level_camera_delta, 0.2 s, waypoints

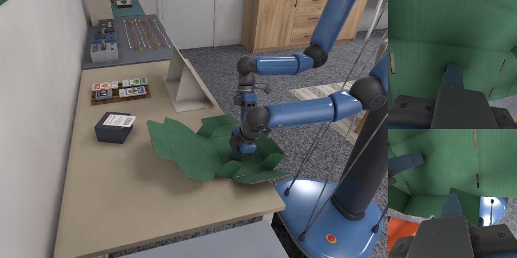R 197 619 888, 2 92 -40, -25 39 89, 0. L 142 675 765, -21 93 29, -24 -34 91, 0. Base. Camera 1492, -1 58 81, 100 1 0

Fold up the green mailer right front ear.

R497472528505508525501 L501514499499500500501 B500500500
